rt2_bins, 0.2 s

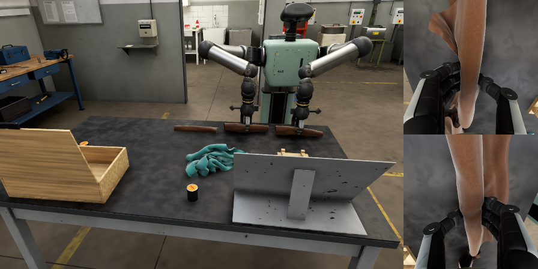R 447 -280 34, -1 1 -100, -100 0 1, 22, tips 0 -19 144, 23 19 146, 0 20 146, -23 20 146. L 488 -10 35, -3 0 -100, 100 -8 -3, 20, tips 0 17 144, 23 -21 146, 0 -21 146, -23 -18 146. Base. Camera 1741 -428 666, -88 -7 -46, -6 100 -3

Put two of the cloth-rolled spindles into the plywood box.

0 128 128 128 128 128 128 241 128 128 128 128 128 128 128 128 128 128 128 128 128 128 129 128 128 128 245 128 128 128 128 128 128 128 128 128 128 128 128 128 128 128
